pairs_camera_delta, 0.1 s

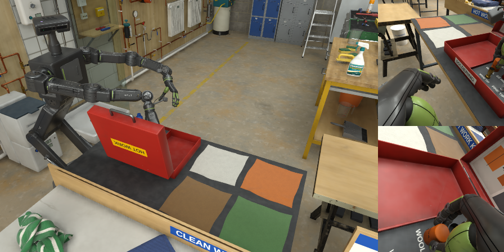R -190 46 1579, 1 82 58, 32 54 -78, 24, tips 15 26 125, 23 64 125, 6 66 125, -10 43 56, -22 42 51. L -146 -159 1788, -36 93 3, -83 -33 45, 96, tips 15 12 123, 21 -106 124, 4 -106 125, -13 -107 122, -28 -104 102. Base. Camera 996, 1 -83 -56

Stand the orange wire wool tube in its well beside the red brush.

R: position x=+0 y=+0 z=+0 rotation rx=+0.0 ry=+0.0 rz=+0.1 grip=+3 thumb thumb_x=+0 thumb_y=-2 thumb_z=+0 index index_x=+0 index_y=+3 index_z=+0 middle middle_x=+0 middle_y=+3 middle_z=+0 ring ring_x=+0 ring_y=+0 ring_z=+0 little little_x=+1 little_y=-1 little_z=+1 | L: position x=+0 y=+0 z=+0 | base forward=+0 left=+0 turn_left=+0.0
